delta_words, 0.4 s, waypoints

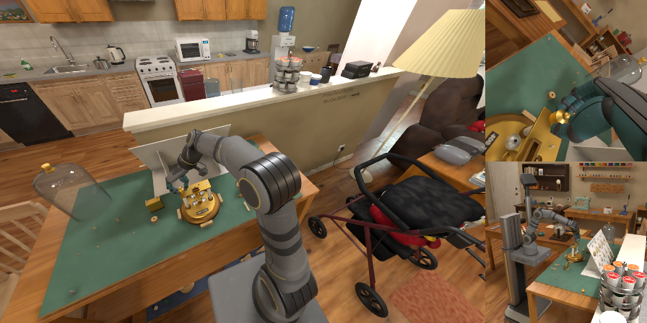R -233 492 374, 1 100 0, -94 1 -33, 15, tips 11 24 104, 20 52 105, 5 52 105. Base. Camera 659, 0 68 73, 100 0 0

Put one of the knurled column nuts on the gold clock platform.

R right 1 down 1 near 1 cw 50 close 15t502511497i499494498m500495498
